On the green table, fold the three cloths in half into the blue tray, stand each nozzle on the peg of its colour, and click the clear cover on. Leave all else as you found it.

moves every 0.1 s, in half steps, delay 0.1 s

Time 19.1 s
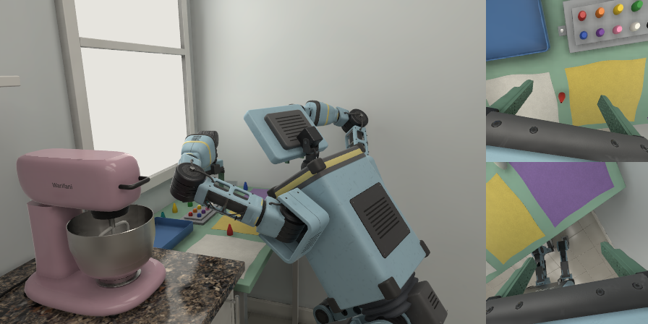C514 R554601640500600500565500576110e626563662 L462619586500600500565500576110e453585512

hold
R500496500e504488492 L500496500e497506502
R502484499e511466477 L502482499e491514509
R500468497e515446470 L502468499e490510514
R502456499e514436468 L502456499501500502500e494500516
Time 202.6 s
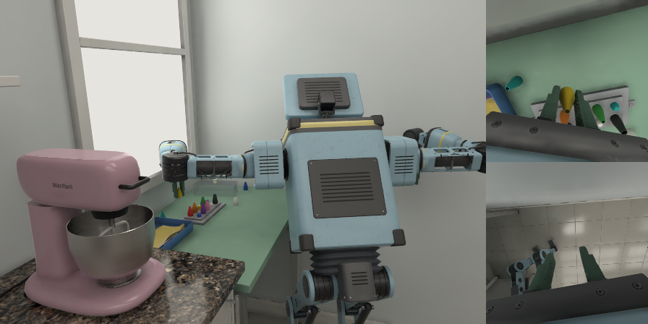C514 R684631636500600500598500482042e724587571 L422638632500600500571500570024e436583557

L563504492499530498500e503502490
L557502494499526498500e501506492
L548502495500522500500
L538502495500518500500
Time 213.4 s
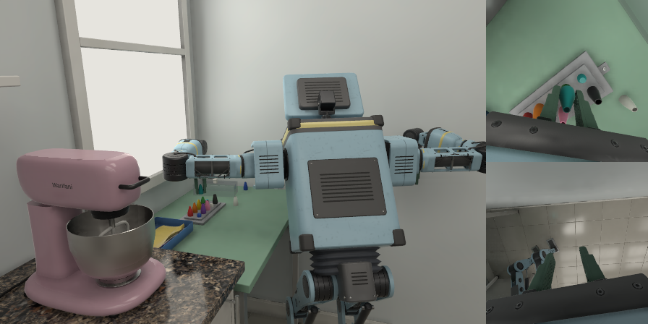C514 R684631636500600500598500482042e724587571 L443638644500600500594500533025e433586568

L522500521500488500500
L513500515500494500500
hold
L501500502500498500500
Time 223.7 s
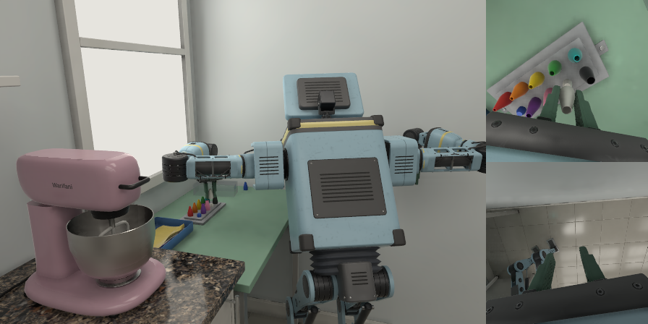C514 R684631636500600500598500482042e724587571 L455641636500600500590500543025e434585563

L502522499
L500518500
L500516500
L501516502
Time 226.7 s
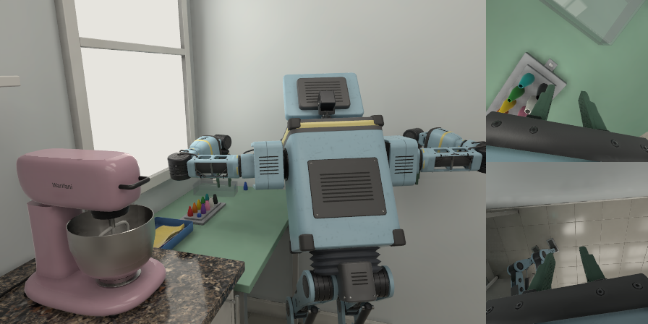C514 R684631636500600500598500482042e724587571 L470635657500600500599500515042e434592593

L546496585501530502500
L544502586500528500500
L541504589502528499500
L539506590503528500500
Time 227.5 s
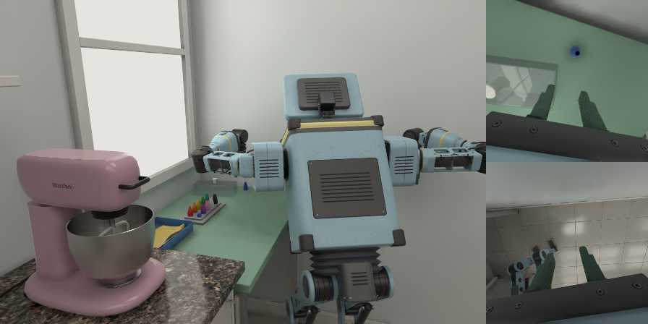C514 R684631636500600500598500482042e724587571 L489635695500600499596500472042e453595632

L517520544502510499500
L512530531500506500500
L506526518
L503520510
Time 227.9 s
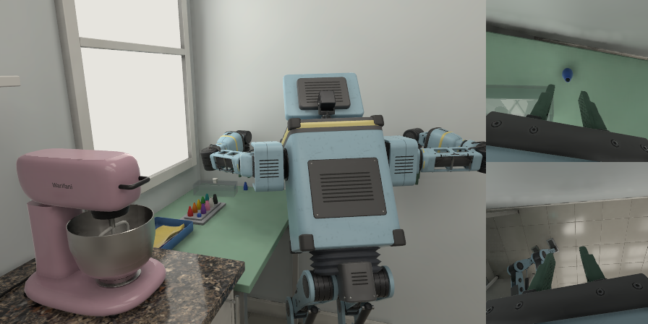C514 R684631636500600500598500482042e724587571 L494640707500600499592500461042e461596640

L501510504
hold
hold
L500508500
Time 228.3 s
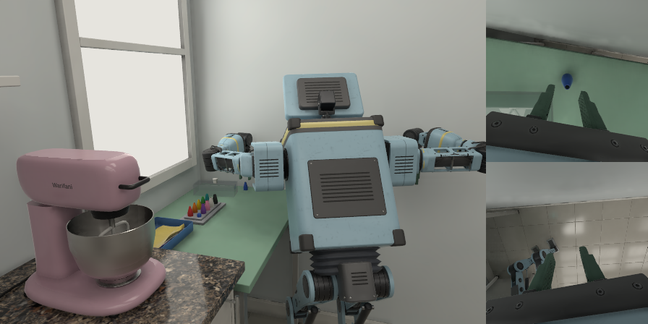C514 R684631636500600500598500482042e724587571 L495642709500600500592500461042e462597641

L500516500
L500526503
L500530503
L501532502
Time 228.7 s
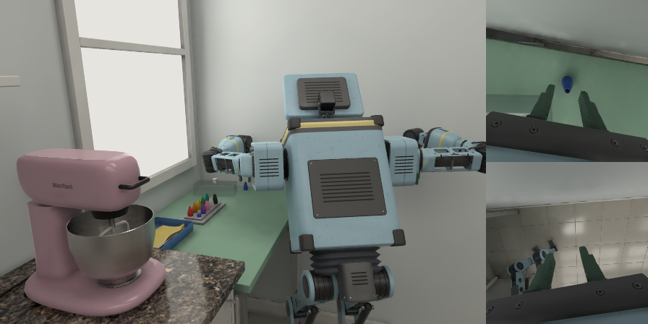C514 R684631636500600500598500482042e724587571 L495646709500600500592500461042e462598640

L500532500
L500532500
L500530500
L500524500
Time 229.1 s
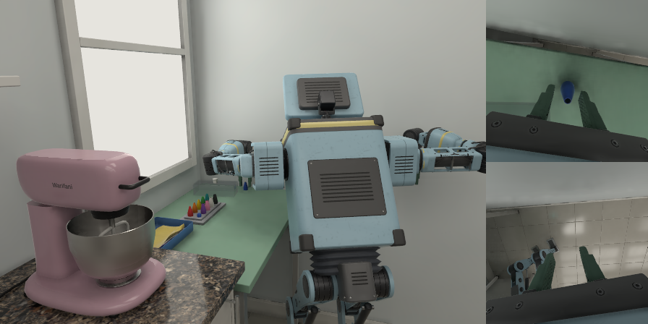C514 R684631636500600500598500482042e724587571 L494653709500600500592500461042e463602640

L500516500
L500508500
hold
hold
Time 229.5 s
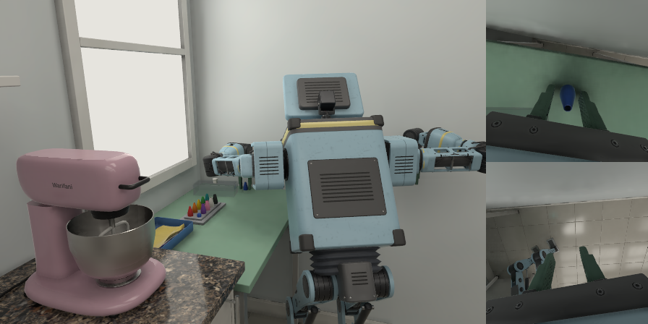C514 R684631636500600500598500482042e724587571 L494656709500600500592500461042e463604640

hold
L500500500502500499496
hold
L500500500500500500496
hold
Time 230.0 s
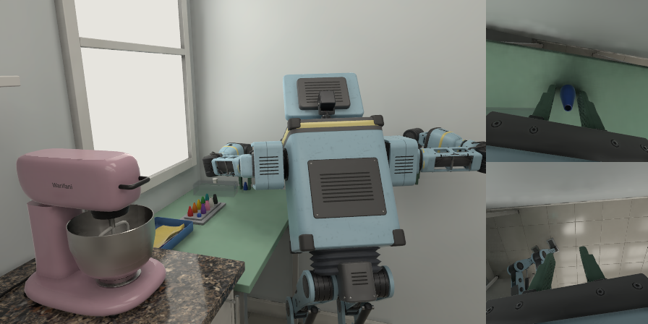C514 R684631636500600500598500482042e724587571 L494656709500600501592500461038e462604640

L500500500500500500496
hold
L500500500500500500496
hold
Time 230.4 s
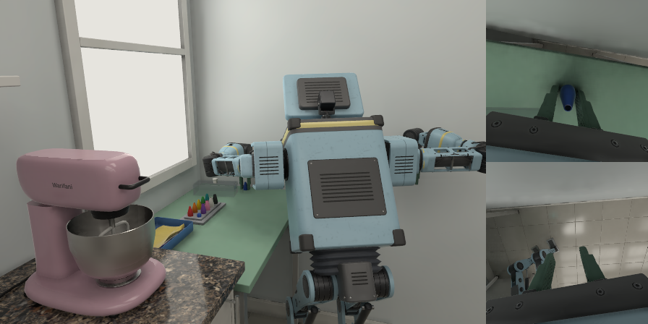C514 R684631636500600500598500482042e724587571 L494656709500600501592500461030e462604640

L500500500500500500496
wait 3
L500500500500500500496
hold
hold
L502492499
L502480499
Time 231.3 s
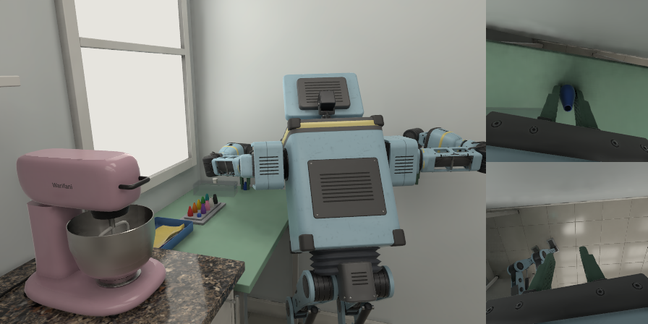C514 R684631636500600500598500482042e724587571 L494656709500600501592500461024e462604640

L502466499e498476504
L502458499e498474504
L500450500
L502448499
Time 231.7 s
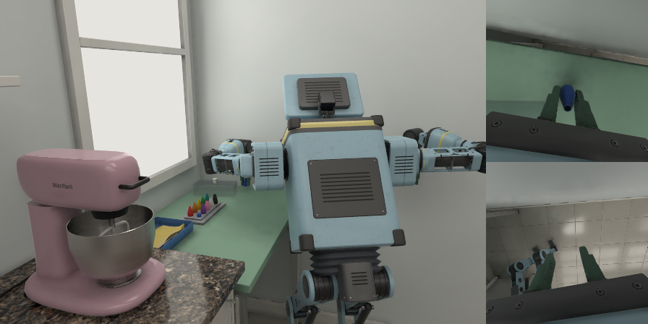C514 R684631636500600500598500482042e724587571 L495651709500600501592500461024e462600640

L500446497
L500450493498498501500
L492460479498494501500
L483472463500492500500
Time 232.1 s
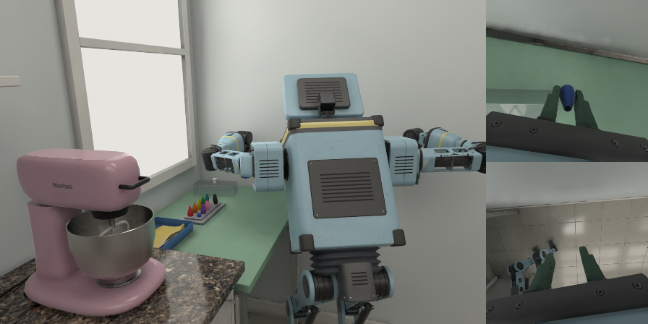C514 R684631636500600500598500482042e724587571 L495638708500600500592500462024e462595640

L474486447500488500500
L471498435499484498500
L467502423499482498500e446498435
L461502415499482498500
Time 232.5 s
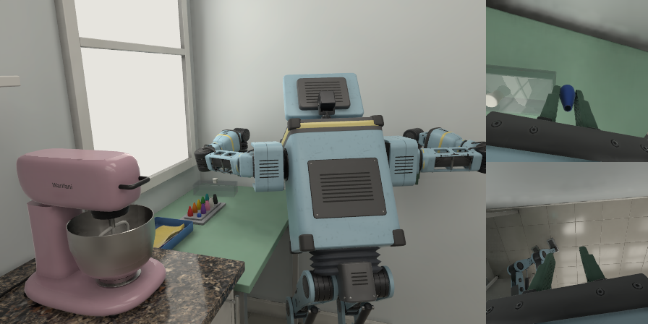C514 R684631636500600500598500482042e724587571 L490635697500600501596500471024e453595632

L459502411499480498500
L459502411497480500500
L460502413497480500500
L460502413497480500500
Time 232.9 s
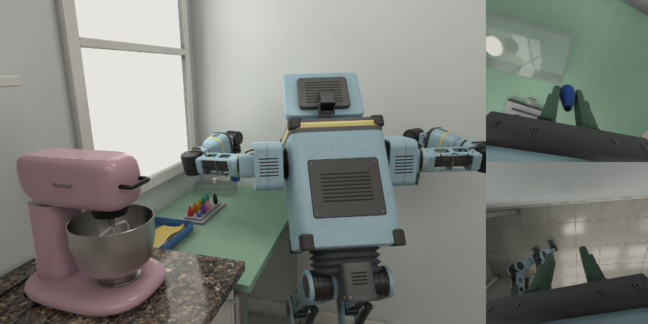C514 R684631636500600500598500482042e724587571 L481635678500600501599500485024e442594614

L460502413500480500500
L460500413500480500500
L460500413499480498500
L460502413499480498500
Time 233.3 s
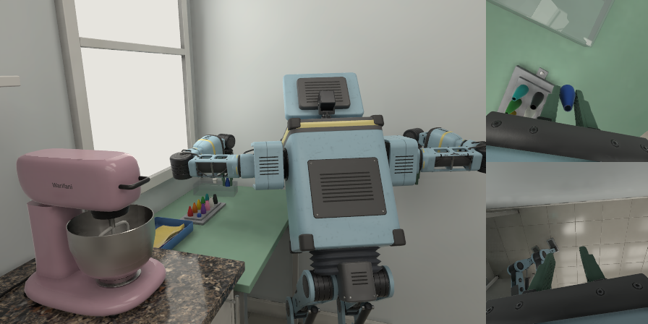C514 R684631636500600500598500482042e724587571 L473635659499600501600501500024e434592593

L458504414498480501500
L457504415498480501500e503478394
L455504416499480498500e513480390
L454506418499480498500e520478387
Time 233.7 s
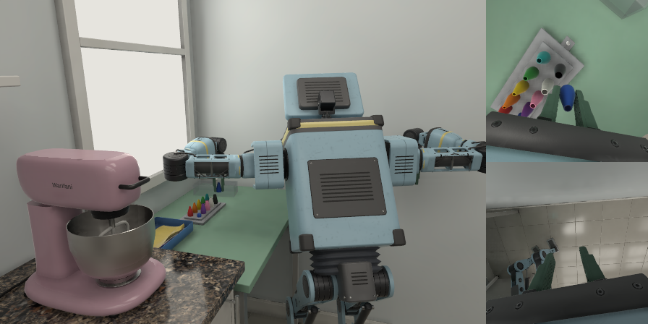C514 R684631636500600500598500482042e724587571 L465636642499600500599501514024e433586570

L454508418500480500500e529480393
L455508419500480500500e536482396
L457506425500480500500e539486413
L461508435498484501500
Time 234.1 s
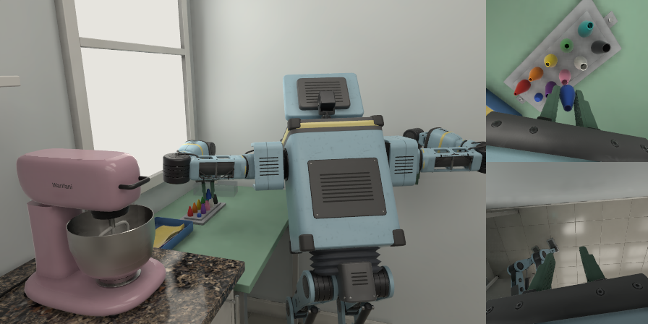C514 R684631636500600500598500482042e724587571 L453637621500600501595500531024e439582546

L467506447498488501500
L475504459500490500500
L482502471500492500500
L489502481
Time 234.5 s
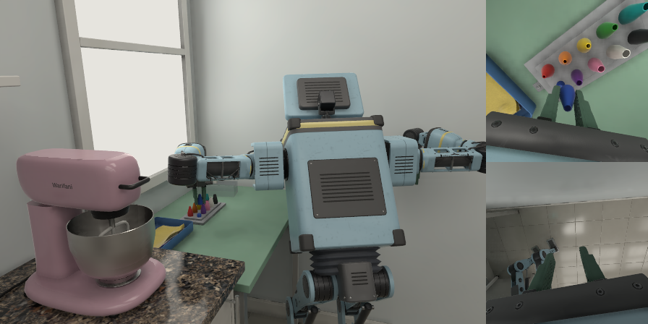C514 R684631636500600500598500482042e724587571 L446639609500600500591500541024e447580532

L495502489500498500500
hold
hold
hold
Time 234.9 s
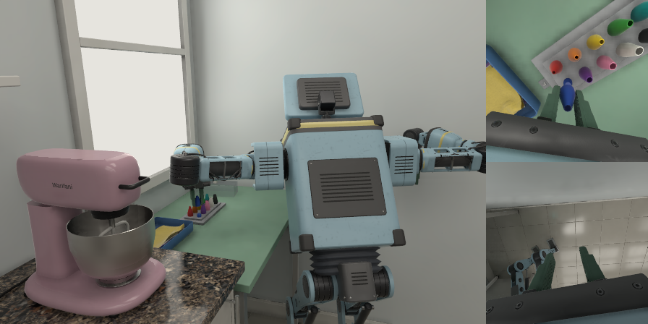C514 R684631636500600500598500482042e724587571 L445639606500600500590500543024e449579530

L501508502
L503518500
L503528500e498504501
L502532499e498506501
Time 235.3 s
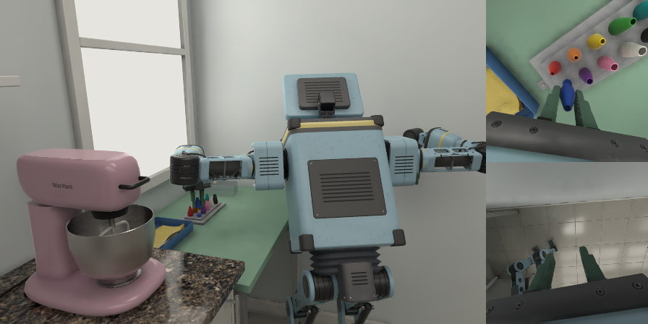C514 R684631636500600500598500482042e724587571 L445641606500600500591500543024e448579530

L502526499e498506504
L502520499
L503518500
L500516500
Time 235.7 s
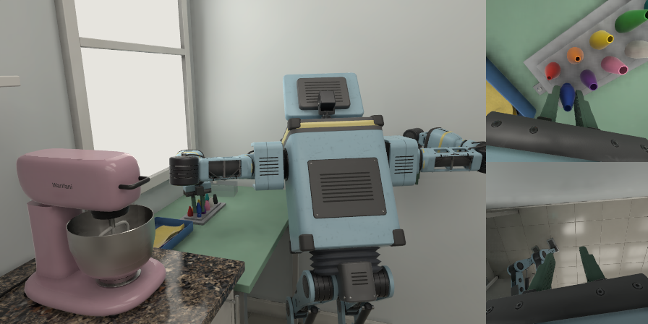C514 R684631636500600500598500482042e724587571 L446647606500600500590500543024e448580530

L500516500
L500514500
L500514500
L500512500
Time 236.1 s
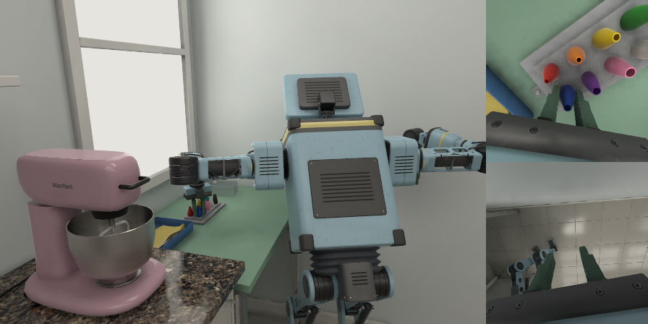C514 R684631636500600500598500482042e724587571 L446650606500600500590500543024e448580531

L498508501
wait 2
L500504500500500500505
hold
L500504500499500498510
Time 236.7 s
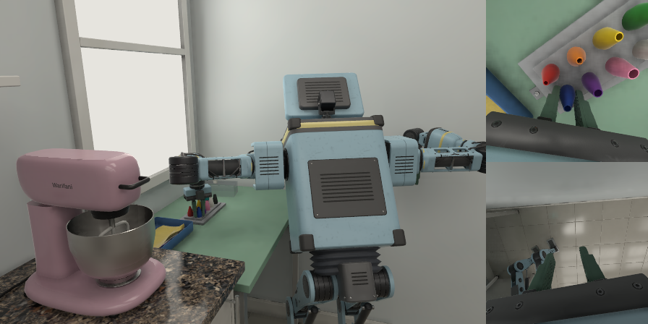C514 R684631636500600500598500482042e724587571 L446651606500600501591500542024e447580531

hold
hold
L500500500
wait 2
L500490500
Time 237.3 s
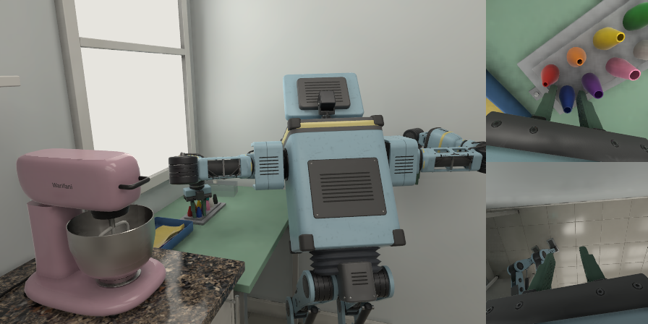C514 R684631636500600500598500482042e724587571 L446652606500600500591500542034e447580532

L500480500
L500466500e504504492
L501454502
L500450507
